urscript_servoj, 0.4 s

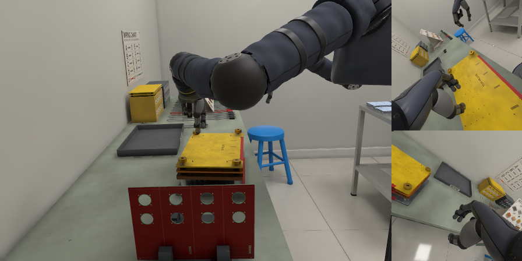R joints 5 43 -14 136 32 -85 28, 422 -227 182, 0 0 -100, 98 21 0, 36, tips 15 21 125, 24 72 125, 6 73 125, -10 40 66, -21 39 60. L joints 49 57 -59 108 86 -59 -29, 480 187 177, -1 0 -100, -37 93 0, 36, tips 15 -21 124, 24 -72 125, 6 -73 125, -10 -40 66, -21 -39 59. Torso joints 766. Base. Camera 17 994 448, 49 -82 -29, -87 -49 -5
servoj([0.0874, 0.7591, -0.2517, 2.3714, 0.5533, -1.4843, 0.4883]) # right
rq_move(159) # right
set_thumb([0.015, 0.021, 0.125]) # right
set_index([0.024, 0.072, 0.125]) # right
set_middle([0.006, 0.073, 0.125]) # right
set_ring([-0.010, 0.040, 0.066]) # right
set_little([-0.021, 0.039, 0.060]) # right
servoj([0.8573, 1.0011, -1.0219, 1.8871, 1.5015, -1.0265, -0.4977]) # left
rq_move(160) # left
set_thumb([0.015, -0.021, 0.124]) # left
set_index([0.024, -0.072, 0.125]) # left
set_middle([0.006, -0.073, 0.125]) # left
set_ring([-0.010, -0.040, 0.066]) # left
set_little([-0.021, -0.039, 0.059]) # left
set_torso([0.766])
set_base([0.000, 0.000, 0.0000])

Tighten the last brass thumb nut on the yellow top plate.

servoj([0.1921, 0.8269, -0.3309, 2.2614, 0.8911, -1.3171, 0.0694]) # right
rq_move(158) # right
set_middle([0.006, 0.072, 0.125]) # right
set_little([-0.022, 0.039, 0.059]) # right
servoj([0.7680, 1.0958, -1.0045, 2.0401, 1.1135, -0.9266, 0.1431]) # left
set_thumb([0.015, -0.022, 0.125]) # left
set_middle([0.006, -0.072, 0.125]) # left
set_ring([-0.010, -0.040, 0.065]) # left
